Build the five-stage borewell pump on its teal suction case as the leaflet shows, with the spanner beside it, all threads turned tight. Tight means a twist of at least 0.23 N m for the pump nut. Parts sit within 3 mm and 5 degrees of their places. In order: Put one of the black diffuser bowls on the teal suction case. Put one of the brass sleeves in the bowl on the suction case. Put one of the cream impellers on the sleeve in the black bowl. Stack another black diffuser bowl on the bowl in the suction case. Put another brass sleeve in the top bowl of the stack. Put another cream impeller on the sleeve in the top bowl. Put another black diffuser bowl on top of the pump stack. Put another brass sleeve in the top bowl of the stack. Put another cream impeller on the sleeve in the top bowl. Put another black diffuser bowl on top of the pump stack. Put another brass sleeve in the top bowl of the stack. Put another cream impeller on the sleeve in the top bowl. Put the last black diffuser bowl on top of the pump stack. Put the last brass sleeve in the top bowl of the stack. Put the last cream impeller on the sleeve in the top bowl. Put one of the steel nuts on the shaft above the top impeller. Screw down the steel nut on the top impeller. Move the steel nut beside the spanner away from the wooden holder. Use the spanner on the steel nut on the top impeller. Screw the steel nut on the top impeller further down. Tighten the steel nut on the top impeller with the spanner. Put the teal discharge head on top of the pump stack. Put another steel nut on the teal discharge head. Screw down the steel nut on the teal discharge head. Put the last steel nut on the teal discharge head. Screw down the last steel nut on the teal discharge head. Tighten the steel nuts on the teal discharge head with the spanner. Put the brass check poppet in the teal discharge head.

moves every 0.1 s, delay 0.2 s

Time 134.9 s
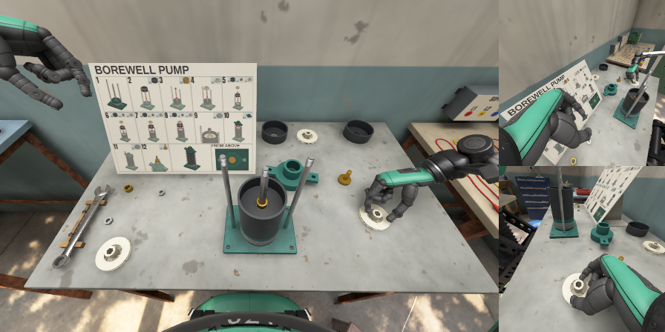C551 R585613302476584451410500544021t516522625i516571626m507544574r491541566l479539560e627551239 L430540319544584469442500418016t515475624i516431626m506457574r490460566l478460559e375532240 E500545

Rt500501500
hold
Rt500504500i500497500
Rt500506500i500494500
Rt500506500i500494500
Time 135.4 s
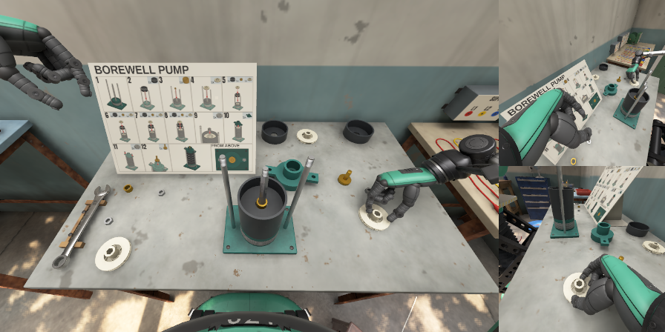C551 R585613302476584451410500544020t515523625i515571626m507544574r491541566l479539560e627551239 L430540318544584469442500418016t515475624i516431626m506457574r490460566l478460559e374532240 E500545

Rt500506500i501493500
Rt500505500i501493500
Rt500505500i501493500
Rt500503499i500495499
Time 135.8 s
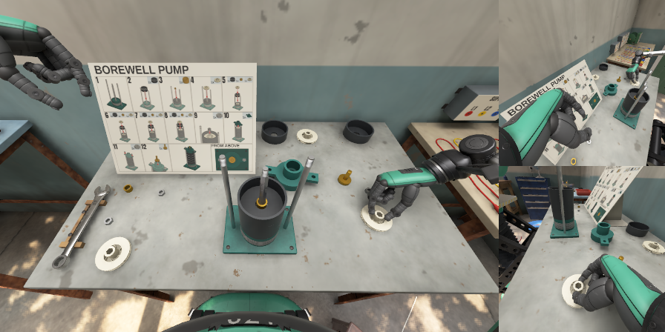C551 R585613302476584451410500544008t515530625i516563626m507544574r491541566l479539560e627551239 L430540319544584469442500418016t515475624i516431626m506457574r490460566l478460559e374532240 E500545

Rt500512496i501488496m500500498r500500498l500500498
Rt501520493i503481492m500500497r500500497
Rt502523492i504479492m500500497l501500497
Rt503523492i504478491m500500497r499500497
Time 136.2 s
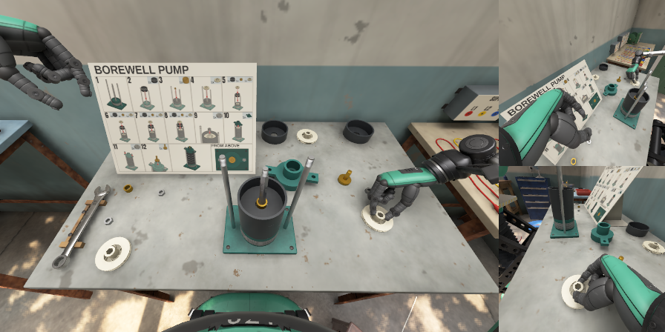C551 R585613302476584451410500544006t515532624i515561626m507544572r491541564l479539558e627551239 L430540318544584469442500418016t515475624i516431626m506457574r490460566l478460559e374532240 E500545

Rm500500497r499500497l501501498
Rm500500497r500500497l500500498
Rm500500497r500500497l500500498
hold
